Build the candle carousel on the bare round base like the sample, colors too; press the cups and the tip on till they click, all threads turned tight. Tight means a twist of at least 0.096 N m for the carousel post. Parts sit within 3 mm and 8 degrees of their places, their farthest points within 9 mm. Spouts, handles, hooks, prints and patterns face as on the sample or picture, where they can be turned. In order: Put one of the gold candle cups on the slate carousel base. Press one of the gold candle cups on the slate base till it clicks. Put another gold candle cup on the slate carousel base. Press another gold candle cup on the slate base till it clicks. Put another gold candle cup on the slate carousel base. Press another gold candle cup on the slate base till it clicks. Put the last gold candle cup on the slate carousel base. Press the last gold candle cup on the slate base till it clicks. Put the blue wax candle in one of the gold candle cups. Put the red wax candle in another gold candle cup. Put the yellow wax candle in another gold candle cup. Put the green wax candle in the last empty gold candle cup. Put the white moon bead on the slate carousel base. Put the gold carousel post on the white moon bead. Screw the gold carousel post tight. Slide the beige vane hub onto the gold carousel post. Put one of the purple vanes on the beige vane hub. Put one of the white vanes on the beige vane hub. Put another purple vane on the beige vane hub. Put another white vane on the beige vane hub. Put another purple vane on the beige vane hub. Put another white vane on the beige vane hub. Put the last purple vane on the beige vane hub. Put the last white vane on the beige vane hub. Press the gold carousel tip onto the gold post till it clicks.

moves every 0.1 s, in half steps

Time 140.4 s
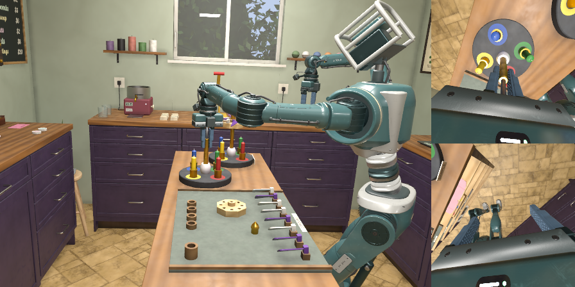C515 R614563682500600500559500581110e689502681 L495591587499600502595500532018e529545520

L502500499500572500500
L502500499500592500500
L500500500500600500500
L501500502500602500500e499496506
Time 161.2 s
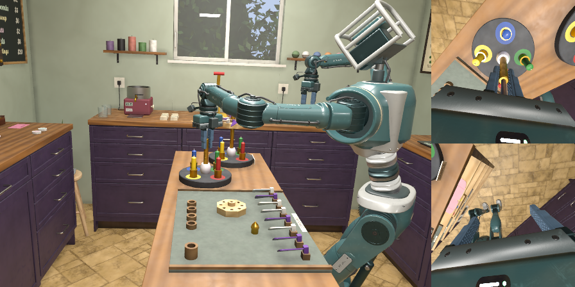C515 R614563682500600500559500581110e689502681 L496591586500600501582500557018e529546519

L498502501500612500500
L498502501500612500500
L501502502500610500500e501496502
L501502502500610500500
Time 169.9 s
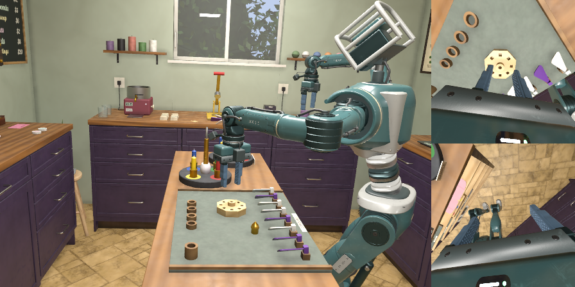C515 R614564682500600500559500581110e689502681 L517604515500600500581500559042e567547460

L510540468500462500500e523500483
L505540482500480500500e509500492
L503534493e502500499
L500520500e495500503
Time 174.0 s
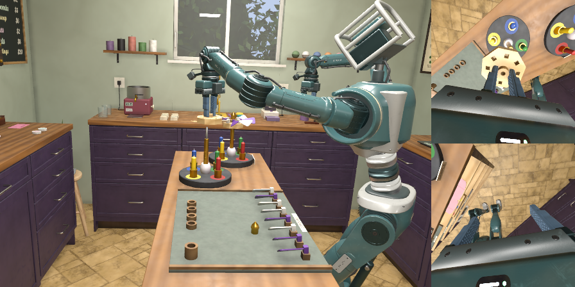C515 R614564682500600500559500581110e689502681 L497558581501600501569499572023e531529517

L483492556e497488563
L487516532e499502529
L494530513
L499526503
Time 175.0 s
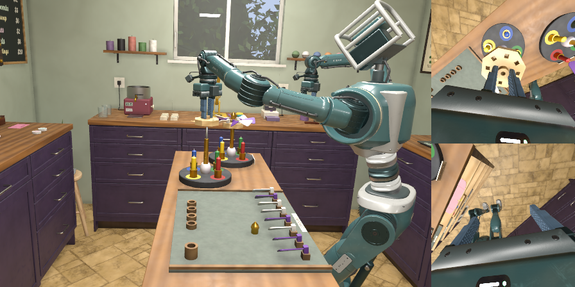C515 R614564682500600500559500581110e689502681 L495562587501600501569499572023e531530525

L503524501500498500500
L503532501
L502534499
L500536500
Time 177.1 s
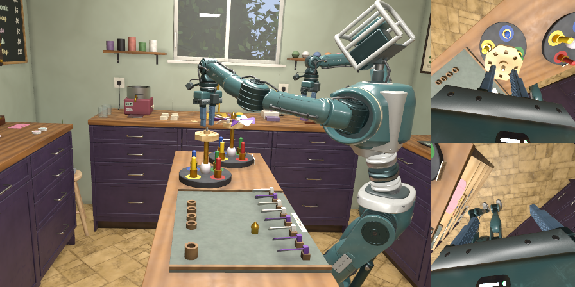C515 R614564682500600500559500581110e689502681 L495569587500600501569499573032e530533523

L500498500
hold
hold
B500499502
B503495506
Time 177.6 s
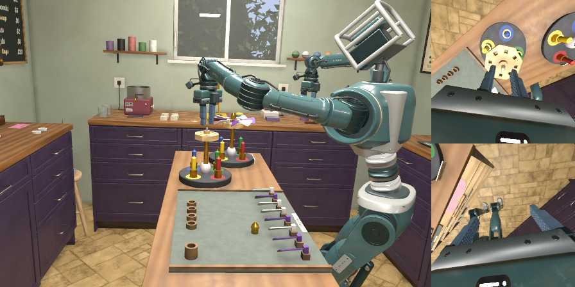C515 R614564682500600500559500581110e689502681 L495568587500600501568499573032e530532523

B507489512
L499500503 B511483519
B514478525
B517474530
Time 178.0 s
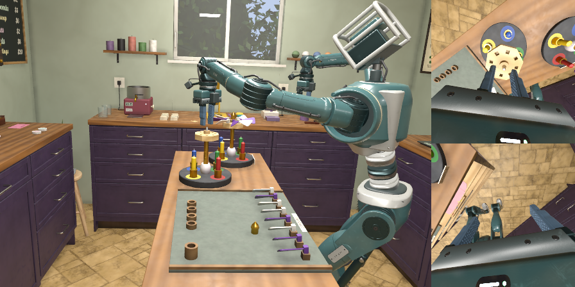C515 R608564687500600500554500584110e683502691 L495568587500600501565499576032e533532525

B520470534
B522467537
B524465539
B524464541
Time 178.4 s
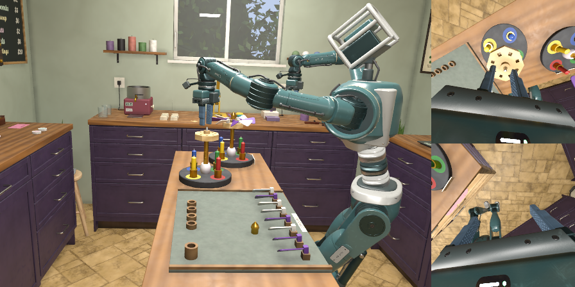C515 R596564699500600500545500589110e670502710 L494568586500600501556499583032e538532529

B524464541
B524465540
B523467538
B520470535
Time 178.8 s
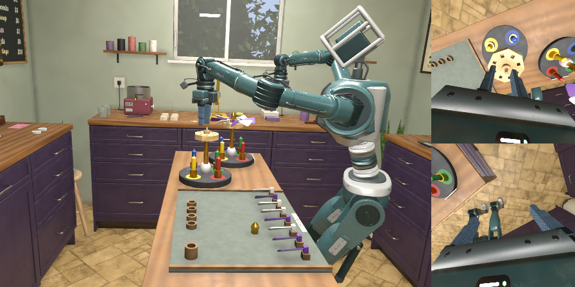C515 R580564709500600500534500594110e653502730 L492568586500600501546499589032e543532534

B518473531
B515477526
B512482520
B508488514
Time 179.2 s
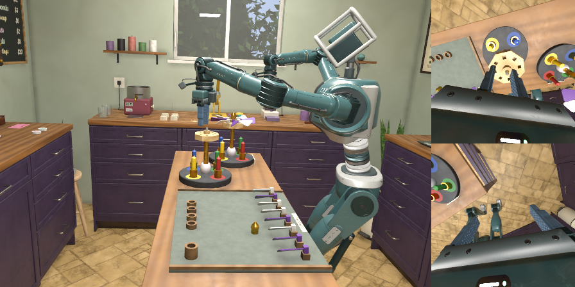C515 R569564716500600500527500596110e640502741 L492568585500600501539499592032e547532538

B504494508
hold
hold
hold
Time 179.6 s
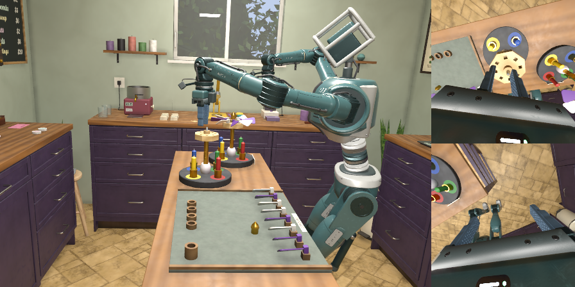C515 R568564716500600500525500597110e637502743 L492568585500600501537499593032e547532538

hold
hold
L505490492
L511480479500498500495
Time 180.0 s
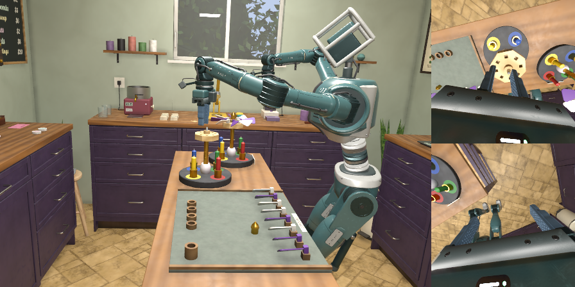C515 R568564716500600500525500597110e638502743 L492568584500600501537499593032e547532538

L523486450500494500500
L538500424499492498500
L546514407499492498500
L546522405501492497500
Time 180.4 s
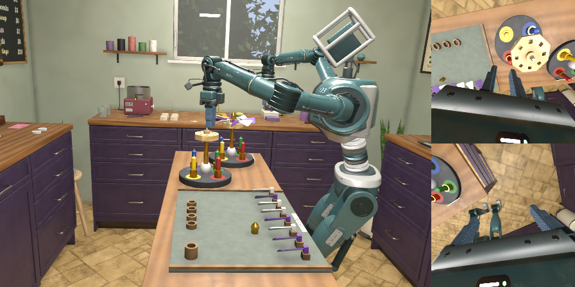C515 R568564716500600500525500597110e638502743 L500568568500600500532500595027e554534525

L546528405501492497500
L546528405498492497500
L546528405498490497500
L546526405499490498500
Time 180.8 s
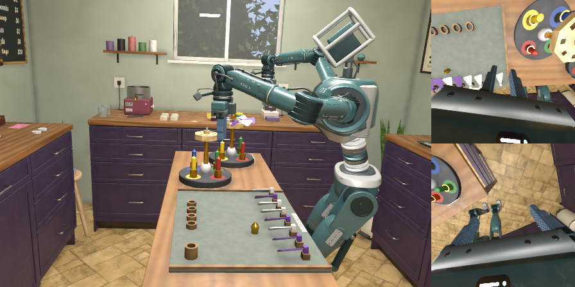C515 R568564716500600500525500597110e638502743 L510574548502600500525499597027e567539510

L546526405499492498500
L546528405499492498500
L546528405500490496500
L546526405500490496500
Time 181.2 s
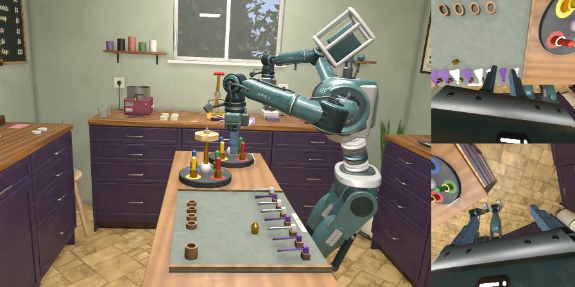C515 R568564716500600500525500597110e638502743 L520580527504600500519499598027e583544500

L546526405499492498500
L546528405499492498500
L546528405499492498500
L546528405499490498500
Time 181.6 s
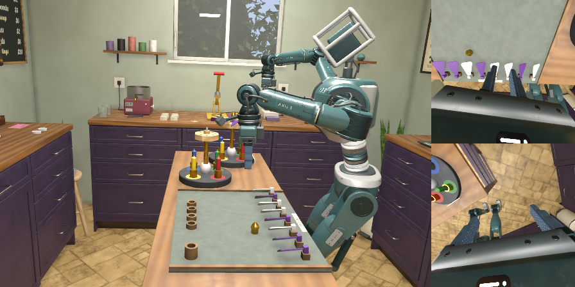C515 R568564716500600500525500597110e638502743 L529585510505600500514499599027e598546494

Re500500500 L546526405499490498500e558516487
L546526405499492498500
L547528406499492498500
L549528405498490497500
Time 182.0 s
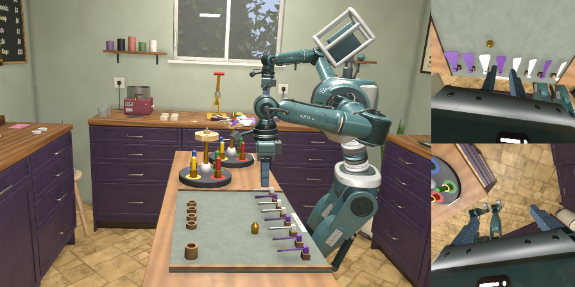C515 R568564716500600500525500597110e638502743 L539591490506600500507499600027e610549492

L548526404498490497500
L546526405499492498500
L546528405499492498500e523506500
L545528406499492498500e514506500
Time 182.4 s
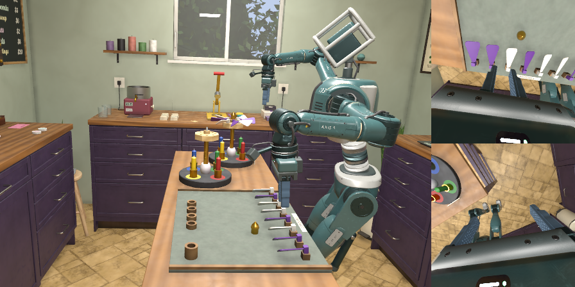C515 R568564716500600500525500597110e638502743 L550598467507600500500500600027e616550492

L546530407499490498500e510504501
L543532411499492498500
L538538424498494497500
L526542444499494498500
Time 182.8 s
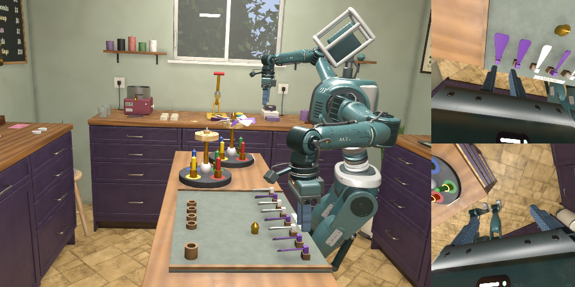C515 R568564716500600500525500597110e638502743 L558604451509600501495499600027e616550492

L514542470
L505536490
L500520500
hold
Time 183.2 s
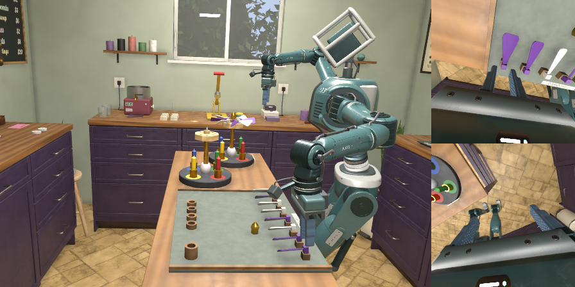C515 R568564716500600500525500597110e638502743 L560611447509600501493499600027e615550492

L500500500
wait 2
L496512500
L492526503500502500500
L494532502
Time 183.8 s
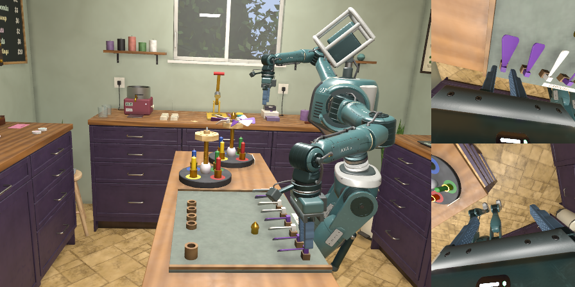C515 R568564716500600500525500597110e638502743 L559614447509600501493500600027e614550492

L498530501
L500520500
hold
hold
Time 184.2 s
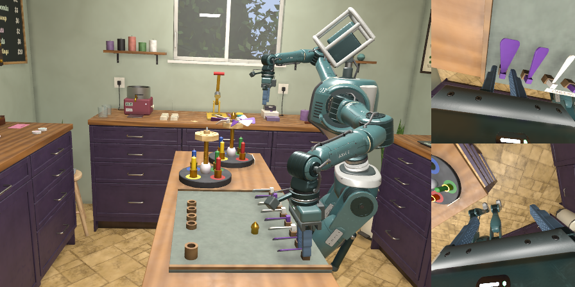C515 R568564716500600500525500597110e638502743 L559618448509600501494500600027e613550492

L500498500500500500473
hold
hold
hold
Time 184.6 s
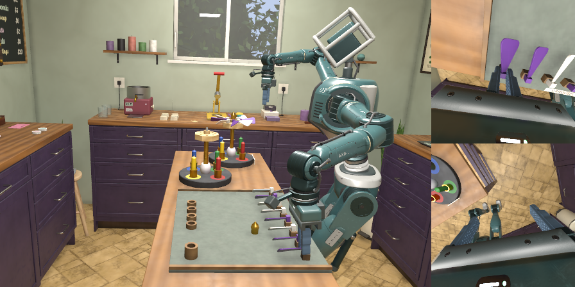C515 R568564716500600500525500597110e638502743 L559618448509600501494499600012e613550492

L499498498
L500486500
L498468501
L497450507498498501500
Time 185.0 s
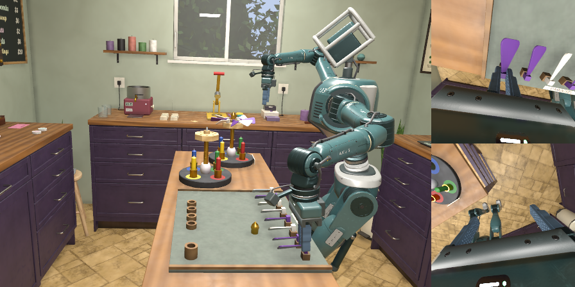C515 R568564716500600500525500597110e637502743 L559616448509600501494500600012e614550492

L492440517501494502500e512502500
L482444539501486502500e512504500
L470452561501480502500e506500498
L460460579500474500500e503498501
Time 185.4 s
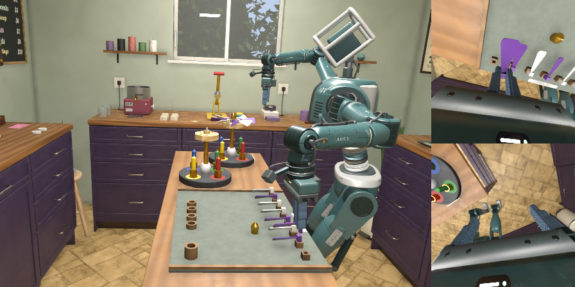C515 R568563716500600500525500597110e637502743 L555603455507600501485500599012e616550492

L456464591501470502500e496504500
L454466595501468502500
L455466597501466502500
L455468597501466502500
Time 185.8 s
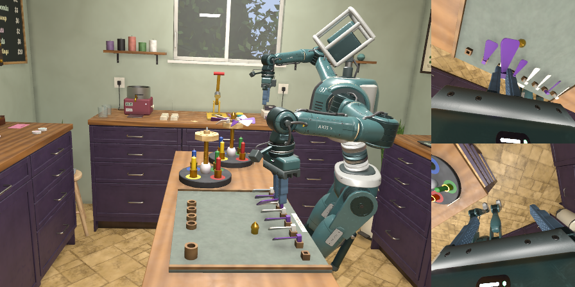C515 R568564716500600500525500597110e637501743 L547596472507600503466500594012e615550492

L454466595502468503500
L454468595502468503500
L452466596501466502500
L454468595501466502500
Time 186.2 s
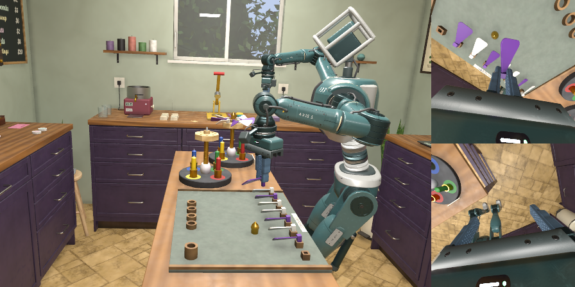C515 R568564716500600500525500597110e637501743 L536588495504600504442499581012e607549492

L454466595499468503500
L455468594499468503500
L455466597501466502500
L454468595501466502500
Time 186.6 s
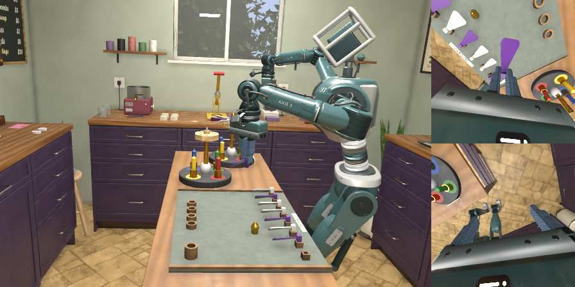C515 R568564716500600500525500597110e637501743 L528582513502600505426498568012e596546495

L455468594499468503500
L455466594498468501500
L455466594498466501500
L454466595499466503500
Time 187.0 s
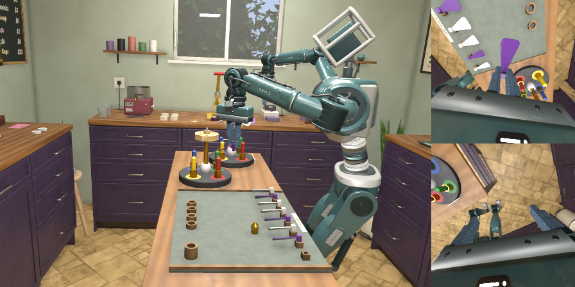C515 R568564716500600500525500597110e637501743 L517574535500600504411498545012e580542501

L454468595499468503500e433468547
L454468593499468503500e433470551
L454464593499466503500e436472557
L455468594500466500500e436470567
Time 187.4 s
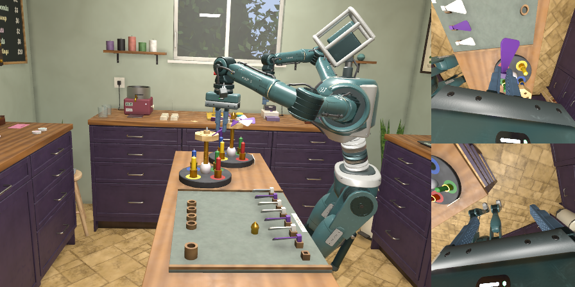C515 R568563716500600500525500597110e637501743 L508567553498600503403497526012e566536512

L457470593498468501500
L460474587499472503500
L464484575499474503500
L473502555498480501500
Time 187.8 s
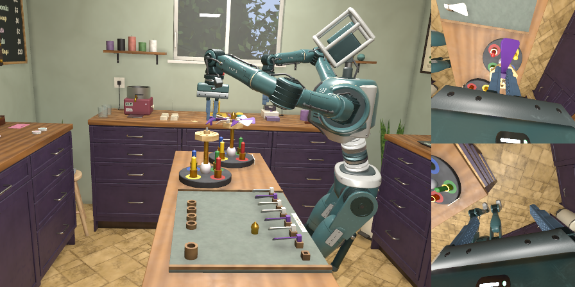C515 R568564716500600500525500597110e638502743 L498561573497600502400497501012e554530527

L481518538498488501500
L490526518501494502500
L498530504
L500520500
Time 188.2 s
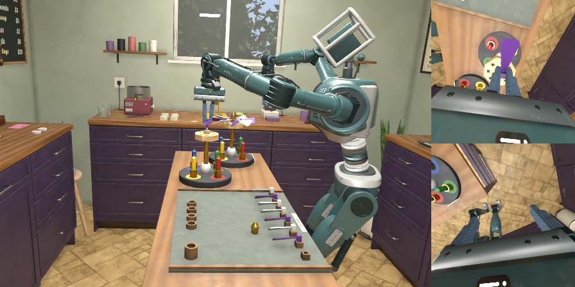C515 R568564716500600500525500597110e638502743 L496566578496600501400496495012e552532530

hold
L500500500
hold
hold
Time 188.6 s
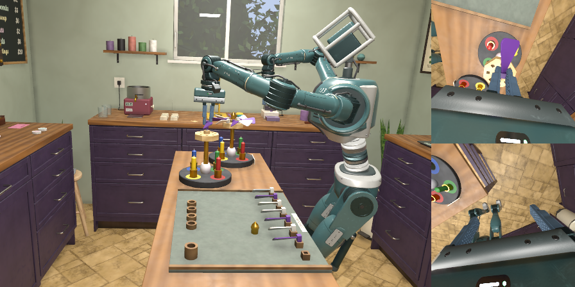C515 R568564716500600500525500597110e638502743 L496567578496600501400496495012e552532530

L500514500500500496500
L500526500499498491500
L498534501
L498534501
